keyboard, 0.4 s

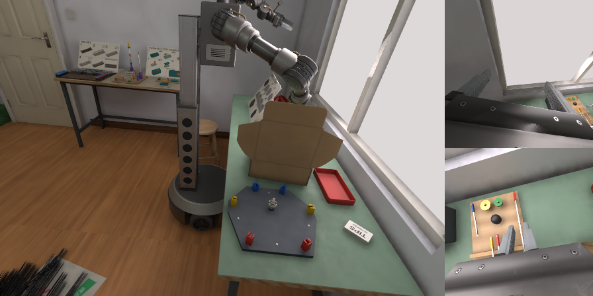R 514 562 1074, 58 81 -4, -6 0 -100, 18. L 460 56 1691, 92 34 -18, -26 21 -94, 110. Base. Camera 1395, 4 52 85, 100 -7 0

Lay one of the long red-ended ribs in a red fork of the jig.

R> a1 f31 w1
